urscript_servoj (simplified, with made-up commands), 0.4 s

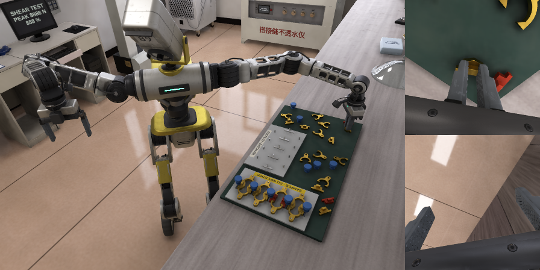R joints 12 115 14 117 -56 100 -149, 293 -362 297, 0 0 -100, 0 100 0, 110. L joints 102 108 -110 59 -89 81 -148, 155 736 37, 0 0 -100, -98 18 0, 13. Torso joints 360. Base. Camera 1114 31 881, -78 5 -63, 12 99 -8
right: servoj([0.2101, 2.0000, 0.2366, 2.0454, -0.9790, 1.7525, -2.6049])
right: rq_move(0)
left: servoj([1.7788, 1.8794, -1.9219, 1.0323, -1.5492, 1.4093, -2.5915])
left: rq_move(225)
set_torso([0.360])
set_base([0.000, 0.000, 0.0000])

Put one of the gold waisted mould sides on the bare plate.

left: servoj([1.7460, 1.9064, -1.8123, 1.0975, -1.5900, 1.4791, -2.5373])
left: rq_move(255)
